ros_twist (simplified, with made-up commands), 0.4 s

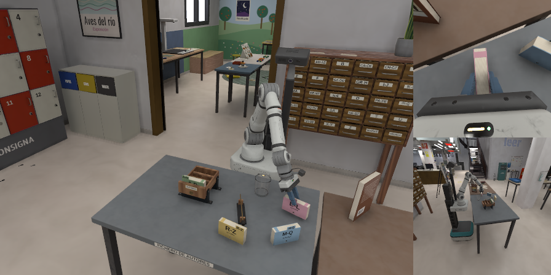R 476 387 84, 9 47 -88, 98 -19 0, 29. Base. Camera 1619 547 926, -78 -45 -43, -51 86 1

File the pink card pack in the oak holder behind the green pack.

twist: {linear: {x: 0.033, y: -0.150, z: 0.125}, angular: {x: 0.00, y: 0.00, z: 0.07}}
gripper: {position: 0.028}
cmd_vel: {linear: {x: 0.000, y: 0.000}, angular: {z: 0.000}}
